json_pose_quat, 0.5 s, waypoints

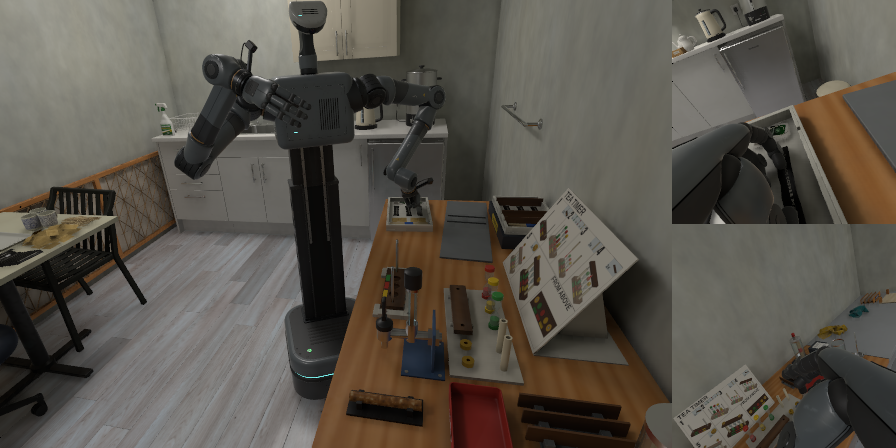R 513 -101 547, -6 83 -55, 100 6 -2, 96, tips 17 -13 122, 29 106 123, 6 107 125, -18 107 121. L 41 435 8, 9 27 -96, 97 -23 3, 25, tips 17 -18 107, 27 -75 109, 6 -44 75, -13 -40 67. Base. Camera 1488 -211 662, -90 17 -41, 21 98 -6
{"right": {"position": [0.513, -0.101, 0.547], "rotation": [0.351, -0.608, -0.638, -0.318], "gripper": 0.096, "thumb": [0.017, -0.013, 0.122], "index": [0.029, 0.106, 0.123], "middle": [0.006, 0.107, 0.125], "ring": [-0.018, 0.107, 0.121]}, "left": {"position": [0.041, 0.435, 0.008], "rotation": [0.078, -0.773, -0.617, -0.120], "gripper": 0.025, "thumb": [0.017, -0.018, 0.107], "index": [0.027, -0.075, 0.109], "middle": [0.006, -0.044, 0.075], "ring": [-0.013, -0.040, 0.067]}, "base": [0.000, 0.000, 0.000]}

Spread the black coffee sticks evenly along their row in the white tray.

{"right": {"position": [0.513, -0.100, 0.547]}, "left": {"position": [0.042, 0.433, 0.033], "rotation": [0.075, -0.773, -0.618, -0.119], "gripper": 0.026, "thumb": [0.017, -0.017, 0.108]}}
